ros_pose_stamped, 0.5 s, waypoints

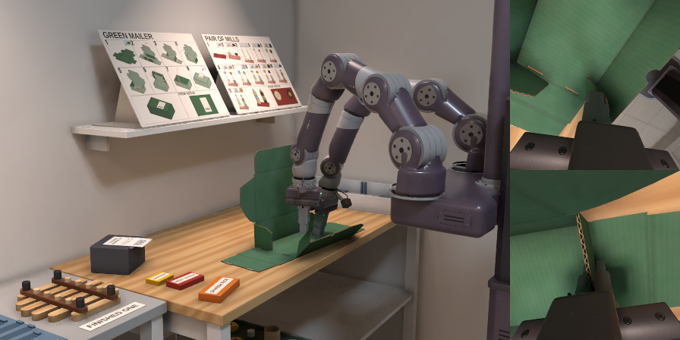R 522 -122 17, 21 0 -98, -1 -100 0, 6. L 449 71 80, 2 -4 -100, -94 -34 -1, 0. Base. Camera -543 1563 574, 61 -77 -18, -79 -62 0
right_pose: {position: {x: 0.5221, y: -0.1218, z: 0.0174}, orientation: {x: 0.994, y: -0.004, z: 0.106, w: 0.002}}
right_gripper: {position: 0.0061}
left_pose: {position: {x: 0.4495, y: 0.0714, z: 0.0801}, orientation: {x: 0.819, y: -0.574, z: 0.018, w: 0.009}}
left_gripper: {position: 0.0000}
base: {forward: 0.0000, left: 0.0000, turn_left: 0.000}

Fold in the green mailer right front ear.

right_pose: {position: {x: 0.5212, y: -0.1229, z: 0.0071}, orientation: {x: 0.995, y: -0.003, z: 0.103, w: 0.001}}
right_gripper: {position: 0.0000}
left_pose: {position: {x: 0.4754, y: 0.1126, z: 0.1107}, orientation: {x: 0.702, y: -0.713, z: 0.005, w: -0.001}}
left_gripper: {position: 0.0843}
